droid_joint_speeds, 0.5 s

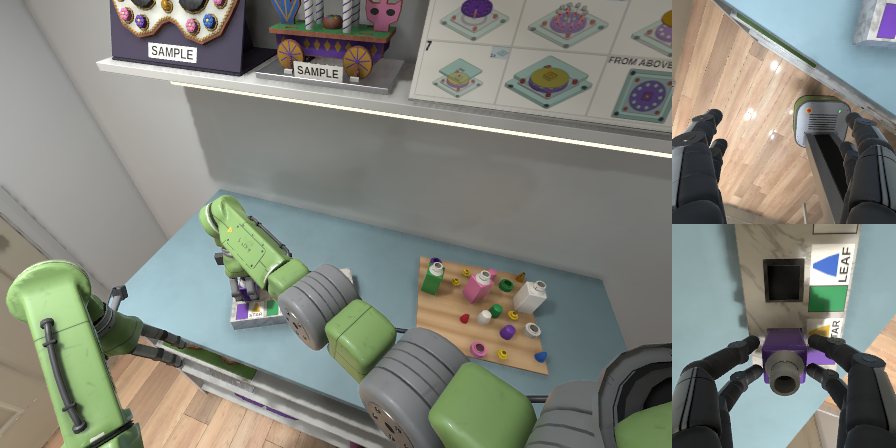R joints -34 54 15 23 144 111 0, 590 144 91, 0 1 -100, -100 3 0, 51, tips 18 -33 146, 18 34 146, -18 33 146, -18 -33 146. L joints 23 -39 95 61 72 -162 139, 396 334 166, 0 0 -100, 0 -100 0, 126, tips 18 74 147, 18 -74 147, -18 -74 147, -18 74 147. Torso joints 787. Base. Head -10 45. Camera 114 -12 766, 70 -12 -71, -17 -99 0

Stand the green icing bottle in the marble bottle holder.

[0.00, -0.06, 0.17, 0.01, -0.09, 0.17, -0.08, 0.54, 0.000, 0.000, 0.000, 0.000, -0.002, 0.000, 0.000, 0.000, 0.000, 0.000, 0.000, 0.000, 0.00, 0.00, 0.00, 0.00, 0.00, 0.00, 0.00, 0.00, 0.000, 0.000, 0.000, 0.000, 0.000, 0.000, 0.000, 0.000, 0.000, 0.000, 0.000, 0.000, 0.000, 0.000, 0.000, 0.000, 0.00, 0.00]
